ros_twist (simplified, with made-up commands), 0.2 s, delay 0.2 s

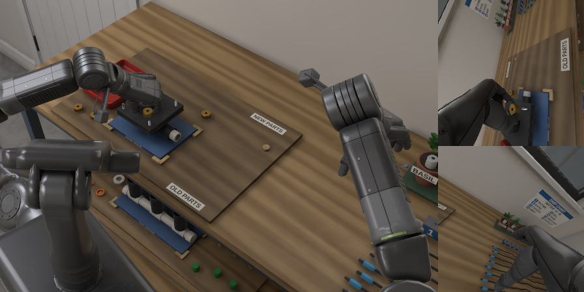R 543 -98 331, 0 0 -100, 100 0 0, 96, tips 15 -12 123, 21 106 124, 4 106 125, -13 107 122, -28 104 102. L 408 427 143, 21 31 -92, -82 57 0, 10, tips 15 -28 124, 15 -61 126, 7 -45 62, -10 -43 56, -22 -42 51. Base. Camera -90 -452 1061, 44 53 -72, 77 -64 0

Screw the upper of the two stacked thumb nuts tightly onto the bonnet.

right_twist: {linear: {x: 0.000, y: 0.000, z: 0.000}, angular: {x: 0.00, y: 0.00, z: 0.00}}
right_gripper: {position: 0.096}
right_thumb: {thumb_x: 0.000, thumb_y: 0.000, thumb_z: 0.000}
right_index: {index_x: 0.000, index_y: 0.000, index_z: 0.000}
right_middle: {middle_x: 0.000, middle_y: 0.000, middle_z: 0.000}
right_ring: {ring_x: 0.000, ring_y: 0.000, ring_z: 0.000}
right_little: {little_x: 0.000, little_y: 0.000, little_z: 0.000}
left_twist: {linear: {x: 0.003, y: -0.002, z: -0.069}, angular: {x: 0.00, y: 0.00, z: 0.00}}
left_gripper: {position: 0.000}
left_thumb: {thumb_x: 0.000, thumb_y: 0.000, thumb_z: 0.000}
left_index: {index_x: 0.000, index_y: 0.000, index_z: 0.000}
left_middle: {middle_x: 0.000, middle_y: 0.000, middle_z: 0.000}
left_ring: {ring_x: 0.000, ring_y: 0.000, ring_z: 0.000}
left_little: {little_x: 0.000, little_y: 0.000, little_z: 0.000}
cmd_vel: {linear: {x: 0.000, y: 0.000}, angular: {z: 0.00}}
